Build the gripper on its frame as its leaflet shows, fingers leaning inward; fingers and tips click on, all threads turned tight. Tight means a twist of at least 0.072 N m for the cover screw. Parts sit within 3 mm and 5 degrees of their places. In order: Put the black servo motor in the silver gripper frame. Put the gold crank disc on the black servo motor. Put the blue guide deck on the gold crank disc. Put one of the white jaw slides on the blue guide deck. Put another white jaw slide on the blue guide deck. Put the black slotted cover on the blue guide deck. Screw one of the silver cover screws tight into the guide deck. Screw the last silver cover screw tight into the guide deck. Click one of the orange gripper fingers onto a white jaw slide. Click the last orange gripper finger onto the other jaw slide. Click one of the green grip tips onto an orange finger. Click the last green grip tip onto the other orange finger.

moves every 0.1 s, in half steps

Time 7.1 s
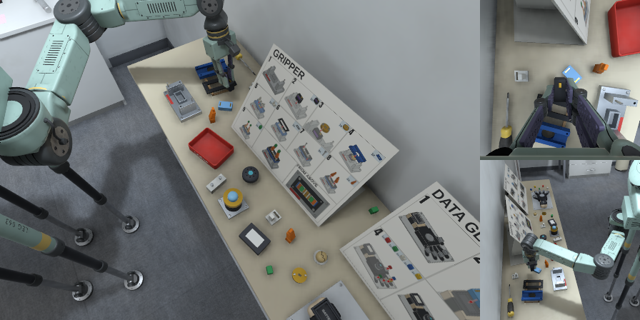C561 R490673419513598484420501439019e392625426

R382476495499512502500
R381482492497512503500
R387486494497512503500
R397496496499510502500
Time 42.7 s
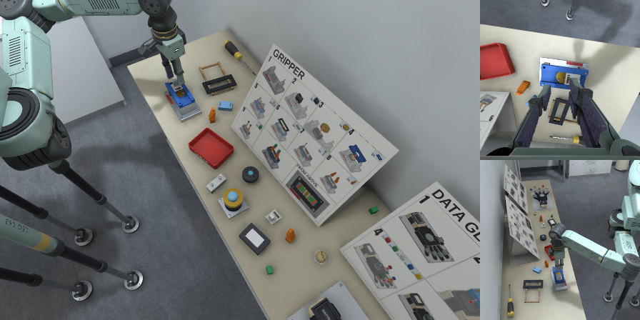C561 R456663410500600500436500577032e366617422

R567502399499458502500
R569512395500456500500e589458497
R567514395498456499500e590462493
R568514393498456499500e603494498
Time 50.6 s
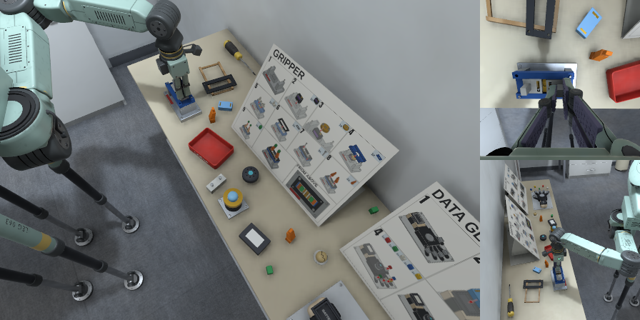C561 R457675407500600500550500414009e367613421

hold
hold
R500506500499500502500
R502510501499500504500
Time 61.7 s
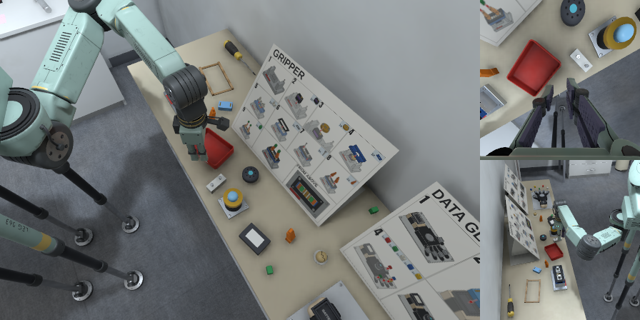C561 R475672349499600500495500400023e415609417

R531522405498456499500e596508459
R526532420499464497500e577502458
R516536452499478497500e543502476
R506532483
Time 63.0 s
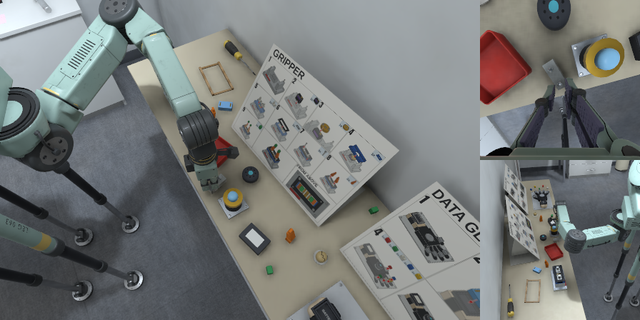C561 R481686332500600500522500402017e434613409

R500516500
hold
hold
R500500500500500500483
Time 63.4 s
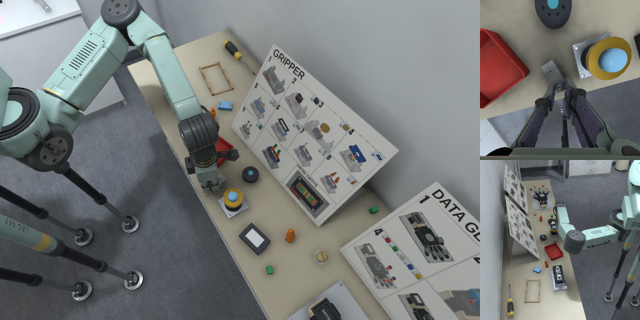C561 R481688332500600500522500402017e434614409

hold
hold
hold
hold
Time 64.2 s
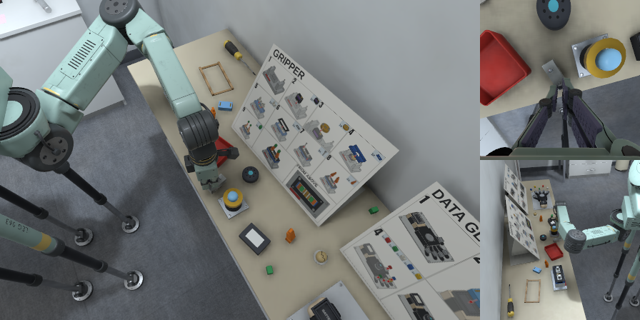C561 R480685332500600500522500403008e434613409

R485438541500474500500e449478522
R473438573500454500500e424504542
R463454599499436502500e400510550
R456472612499428502500e381496543
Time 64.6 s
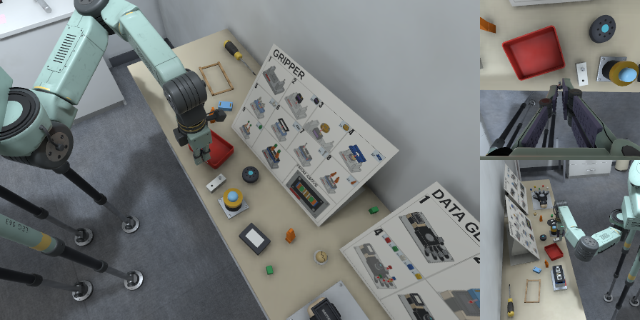C561 R474673350501600499557499418008e417612417

R455476616501424503500e373484532
R454476617501424503500e373484519
R456476618502422501500e375484509
R457478616502424501500e385486500
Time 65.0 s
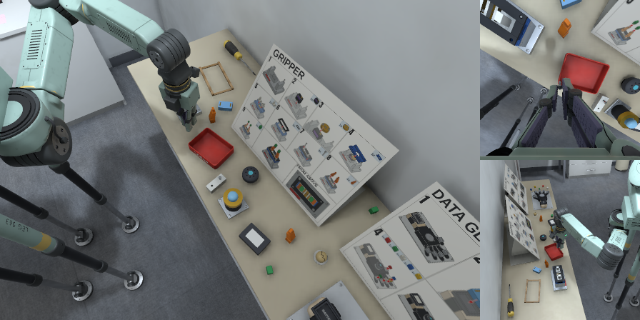C561 R464668375501600500593499462008e390609422

R457478614501426503500
R460484609499430502500
R463492599502436501500
R473506571502454501500
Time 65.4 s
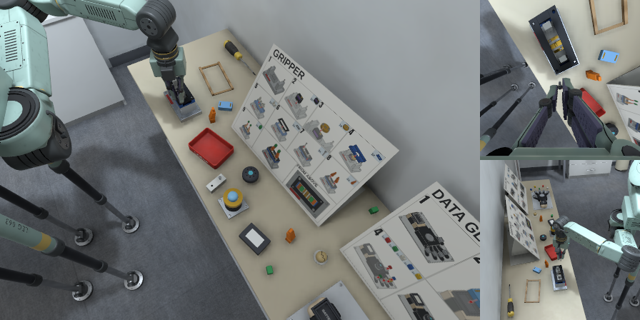C561 R456665396500600500599500511008e369607419

R487522536502478501500
R498526510
R500518500
R500506500500500500500
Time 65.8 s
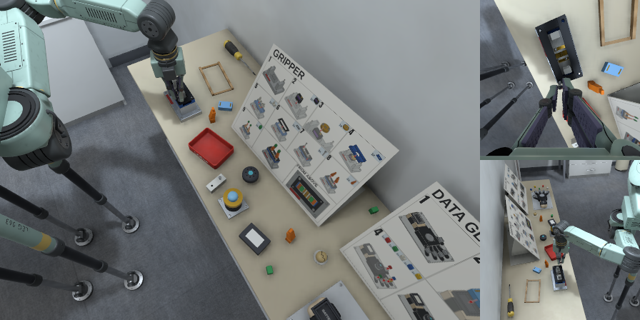C561 R455669399500600500599500516008e367608419

R500502500
hold
hold
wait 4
R500504500503500499500
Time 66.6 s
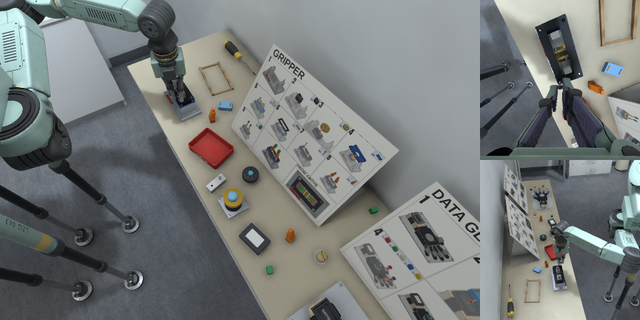C561 R455670399500600500599500516008e367608419

R500508500504500500500
R500510500
R500510500
R500508500
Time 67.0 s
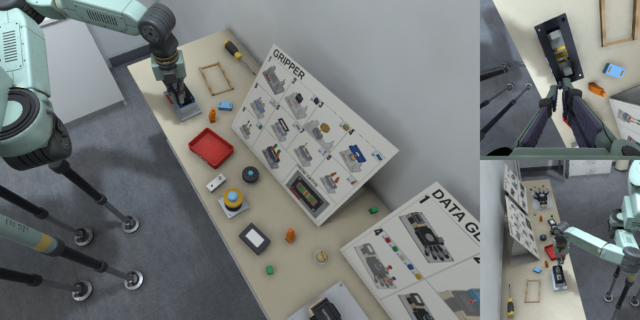C561 R455672399500600502599500516008e367608419

hold
hold
hold
R500504500498500499500
R500510500
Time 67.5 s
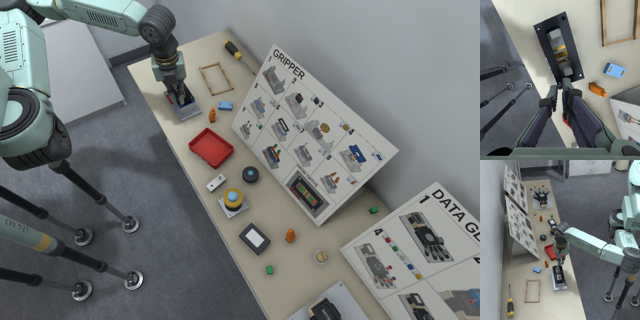C561 R455673399500600501599500516008e367609419

R499514502
R500514500
R500514500
R500512500
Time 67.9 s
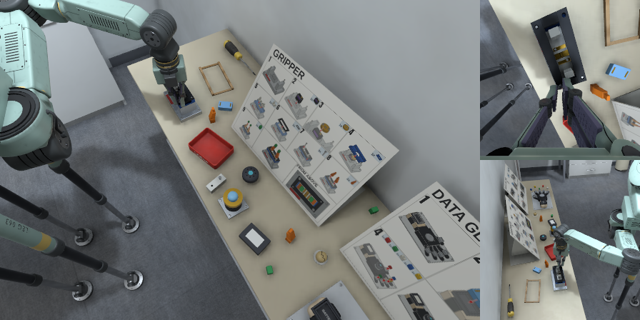C561 R455676399500600501599500516008e367610420

R500506500
R500502500
hold
hold
R498502499498548499500
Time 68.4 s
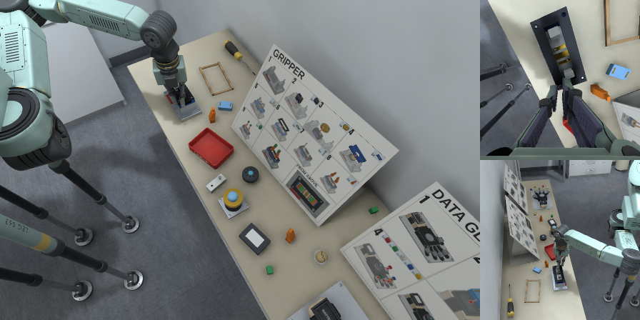C561 R455676399500600501599500512008e367610420

R494502498497598501500e497544514
R494500500499620502500
R494500500499612502500
R496500500500570500500
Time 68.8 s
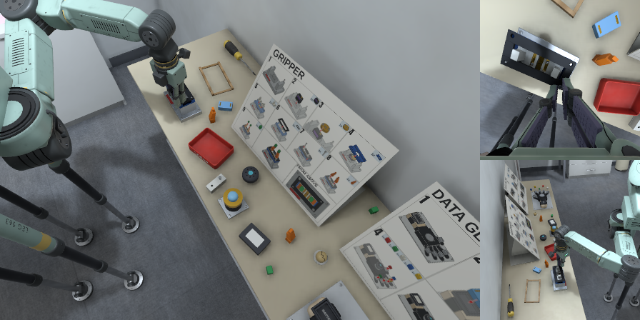C561 R454676399500600500578500437008e366619422

hold
hold
R499500497499500502500
hold
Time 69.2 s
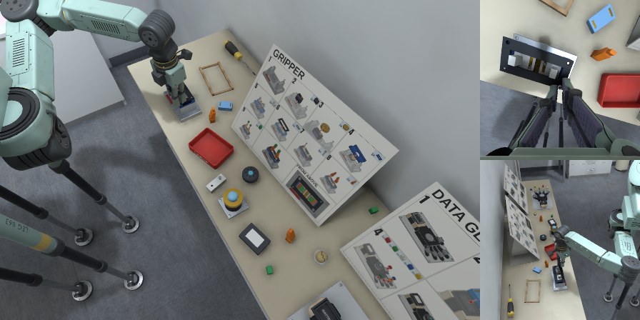C561 R453676399500600500575500434008e366620422

R498500499499500502510
R495502502500500500504
R490502503
R487502495
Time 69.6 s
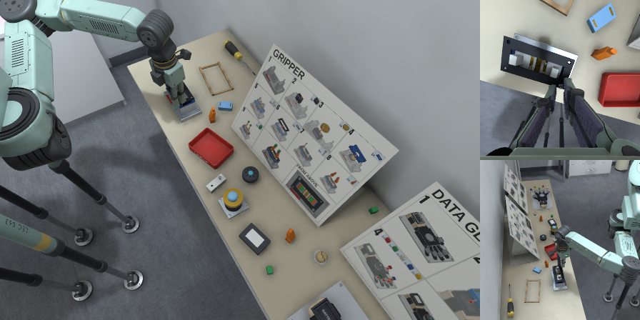C561 R453676399501600500574499433013e365620422

R484502486
R491502484499498502500
R504502489
R515500501
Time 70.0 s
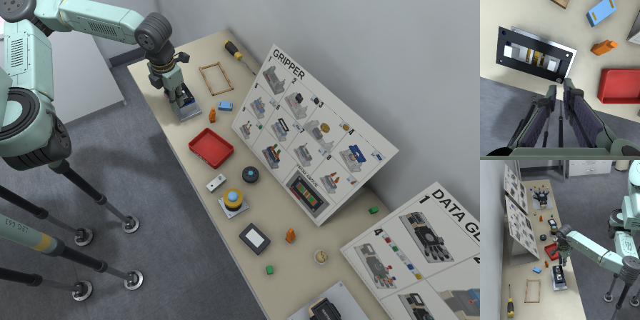C561 R452676397500600500575500434012e365620422

R519500513
R518500520
R521500525
R510500519
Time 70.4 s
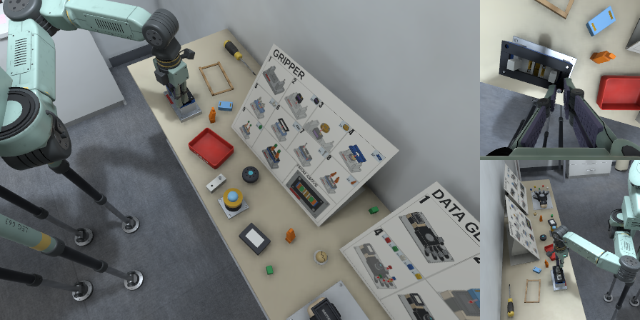C561 R455676401499600500575500434012e368620423

R496500511
R485500499
R481500489
R479500482
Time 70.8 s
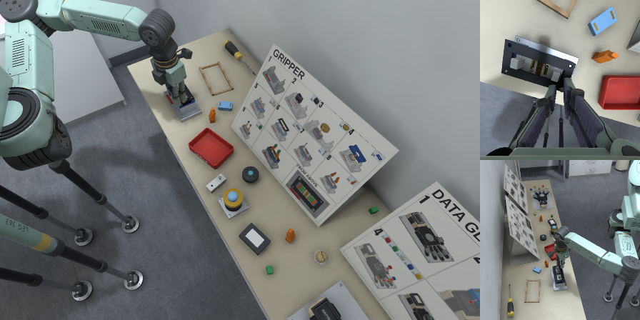C561 R453676400501600500575499434013e365620422

R479500477
R490498481
R504500489
R515500499
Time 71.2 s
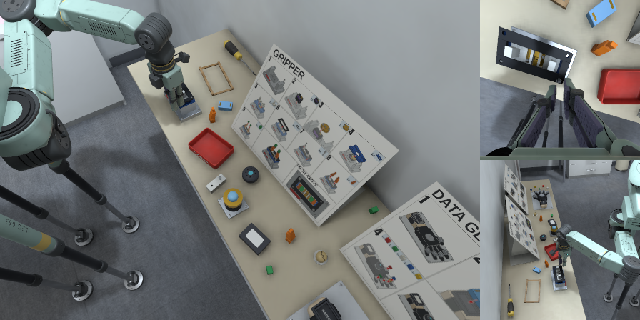C561 R452676397500600500575500434012e365620422

R519500513
R518500520
R521500525
R512500519e503510503
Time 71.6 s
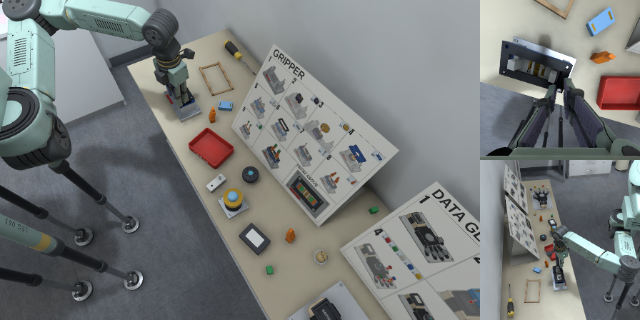C561 R455676401500600500575500434012e368619423

R496502511
R485500499
R481500489
R477500481
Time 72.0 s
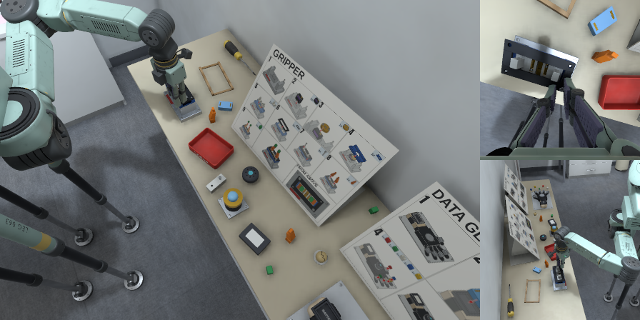C561 R453676400501600500575499434013e365621423

R479500477
R488502481
R504502489
R515500499
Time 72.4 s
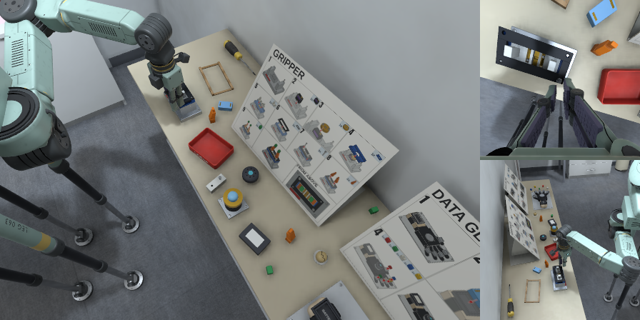C561 R452677397500600500575500434012e365620422

R519500513
R518500520
R521500525
R512502519
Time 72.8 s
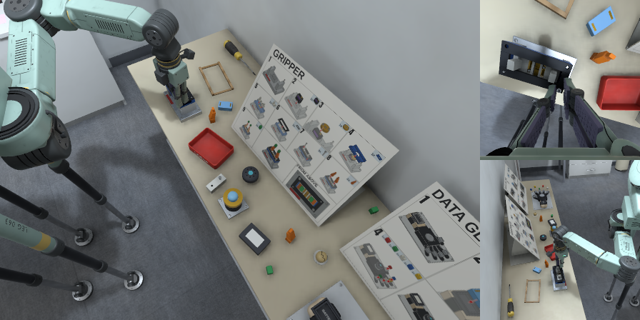C561 R455676401499600500575500434012e368620423

R496500511
R485500499
R481500489
R479500482
